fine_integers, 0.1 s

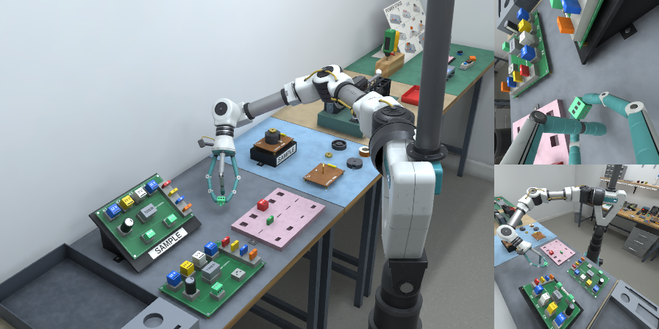R 528 -366 66, -1 68 -73, 3 -73 -68, 36, tips 0 37 174, 18 6 203, -17 6 203. Base. Camera 267 1154 1118, 10 -85 -52, -99 -10 -2
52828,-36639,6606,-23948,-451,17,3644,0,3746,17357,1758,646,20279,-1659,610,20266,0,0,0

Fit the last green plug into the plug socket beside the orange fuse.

51529,-32912,9710,-25915,-2301,544,2173,0,3760,17344,449,435,19966,-368,482,19959,2,-16,-3
